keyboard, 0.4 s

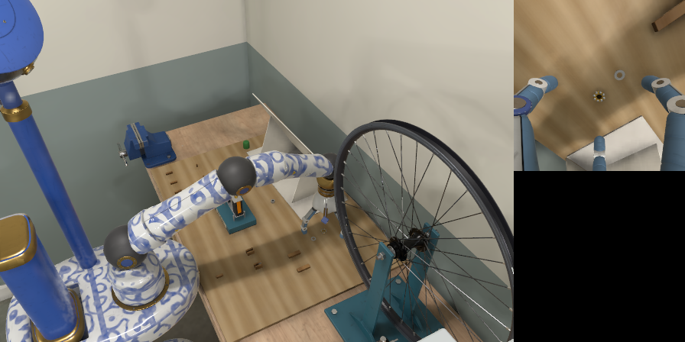R 172 1091 968, -1 100 -1, -77 0 64, 121, tips 0 -68 147, 59 34 147, -59 35 147. Base. Camera 1140, -3 66 75, 100 4 0

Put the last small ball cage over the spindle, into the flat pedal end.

> f10 e4 x29 thumb 0 8 0 index -13 -8 0 middle 13 -8 0
